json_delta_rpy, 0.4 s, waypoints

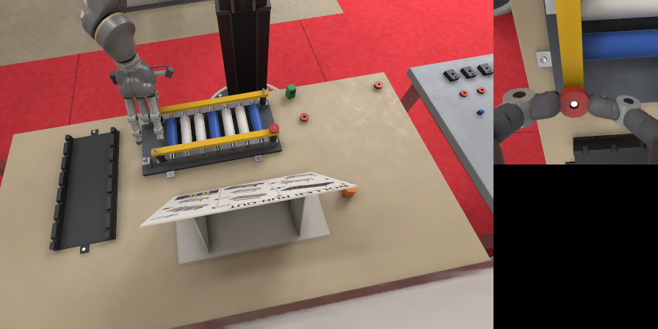R 440 -335 943, 3 0 -100, 100 -4 3, 23, tips 0 -26 157, 30 112 167, 0 21 159, -30 115 164. Base. Camera 988 -84 1594, -44 2 -90, 11 99 -3

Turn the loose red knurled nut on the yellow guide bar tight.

{"arm": {"position": {"x": -0.8, "y": -1.1, "z": 1.0}, "rotation": {"roll": 0.1, "pitch": 0.0, "yaw": -53.4}, "grip": 0.05, "thumb": {"thumb_x": 0.0, "thumb_y": 6.7, "thumb_z": -2.7}, "index": {"index_x": 0.0, "index_y": -5.9, "index_z": 4.0}, "middle": {"middle_x": 0.0, "middle_y": -9.6, "middle_z": -3.8}, "ring": {"ring_x": 0.0, "ring_y": -12.6, "ring_z": 8.4}}}
